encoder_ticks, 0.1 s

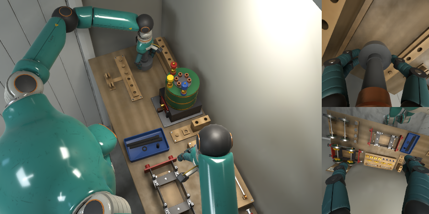R joints 126 98 -73 120 128 -109 -34, 295 -302 405, 1 -1 -100, 0 100 -1, 126, tips 0 -75 146, 12 74 147, -12 74 147. L joints 82 61 -80 75 -87 76 -129, 549 316 54, -1 1 -100, -94 -34 1, 67, tips 0 43 145, 12 -41 147, -12 -42 146. Torso joints 473. Base. Camera 30 -445 1277, 31 38 -87, 80 -61 2
3479,3166,1214,3419,3509,808,1663,126,0,-75,146,12,74,147,-12,74,147,2985,2741,1134,2901,1056,2908,583,67,0,43,145,12,-41,147,-12,-42,146,473,0,0,2048

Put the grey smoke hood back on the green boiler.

3477,3166,1213,3419,3508,809,1662,126,0,-75,146,12,74,147,-12,74,147,3035,2762,1153,2925,1079,2970,596,52,0,13,139,12,-17,142,-12,-19,143,473,0,0,2048
